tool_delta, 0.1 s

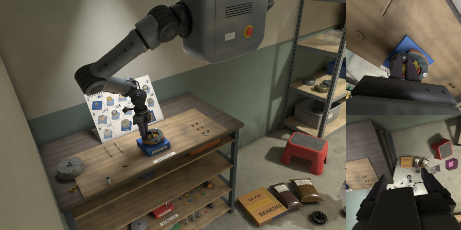R 338 519 1756, 0 100 0, 84 0 55, 94. L -207 788 1182, 0 100 0, 45 0 89, 14. Base. Camera 899, -3 50 86, 100 7 0

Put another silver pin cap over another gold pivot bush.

R500500500 L499501500500500500515 B500500500
